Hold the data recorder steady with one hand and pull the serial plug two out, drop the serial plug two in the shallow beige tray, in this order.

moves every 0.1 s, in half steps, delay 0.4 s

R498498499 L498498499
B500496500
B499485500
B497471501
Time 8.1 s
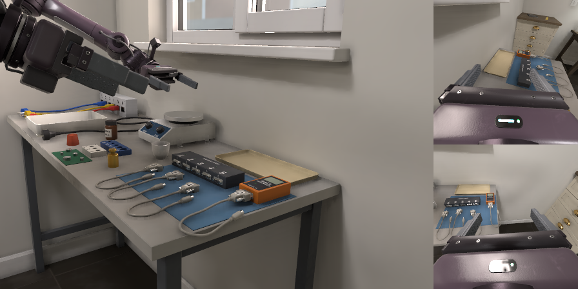C515 R471516378579542544554485417110e433426312 L476532528576528441439499421110e358470552

B496459502
B495452502
B495449501
R497500501 B495451501
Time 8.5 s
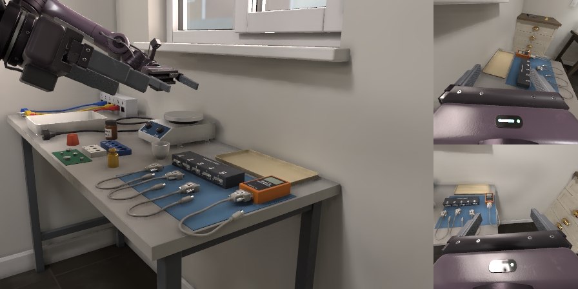C515 R472516376580542543553484417110e434426309 L477533525576527441439499421110e359470549

B496458501
B497470501
B499483501
hold
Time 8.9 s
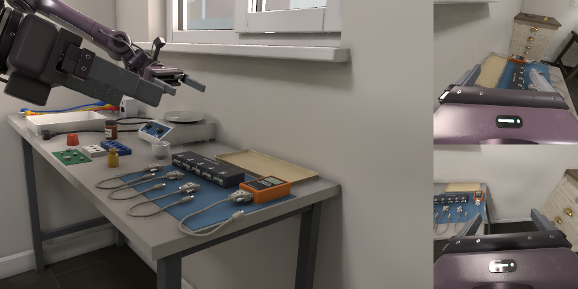C515 R479517353579542544554485417110e440426290 L483532503576528441439499421110e364470530

hold
hold
hold
hold
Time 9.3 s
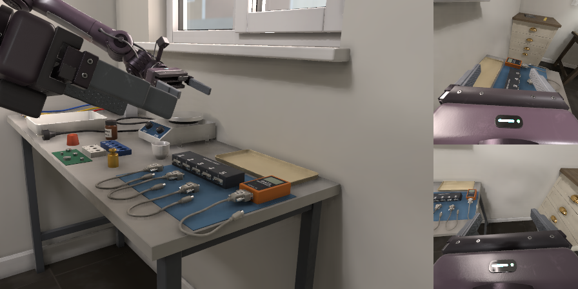C515 R483517343579542544554485417110e445426277 L487532492576528442439499420110e368470516

hold
hold
hold
hold
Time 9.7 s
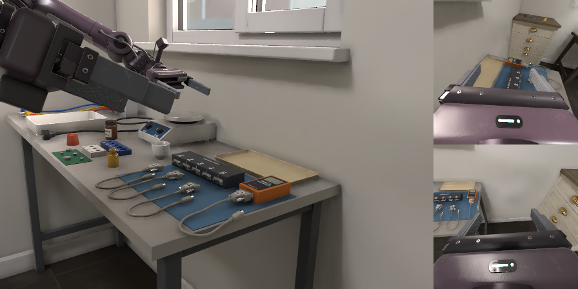C515 R482516345579542544554485417110e445426277 L486532494576527441439499420110e368470516

R508504521498500503464 L501502487501494506460
R520510543496500510500 L509504468501488513460
R532514565493500515500 L516506453501480517460
R540518580491500518500 L518508442502476523500
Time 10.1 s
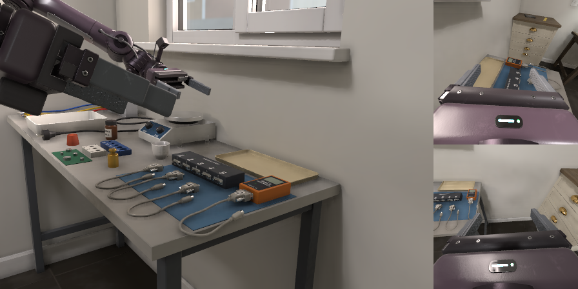C515 R483517344579542544554485417110e445426277 L486532493576528442439499420110e368470516

R540520587492498521500 L517510440501472524460
R540520590492498521500 L517510440502470523465
R540518590490500520500 L518510438502470523500
R539518588490500520500 L517508440502470523500
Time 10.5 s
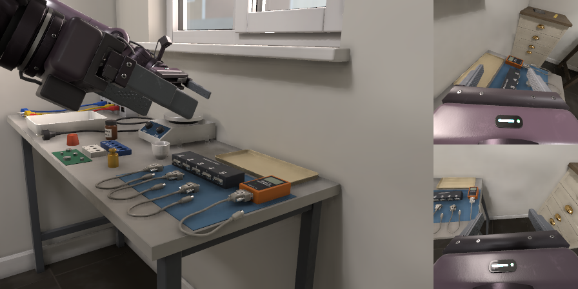C515 R488519355575550542555486418093e446429277 L489534485579537451449493414090e367471515

R537518583490498520500 L515508443502470520500
R536518577491498518500 L514508448502472515500
R535518576491500518500 L513508446502472515500
R535518576490500520500e576560579 L513508446504470517500
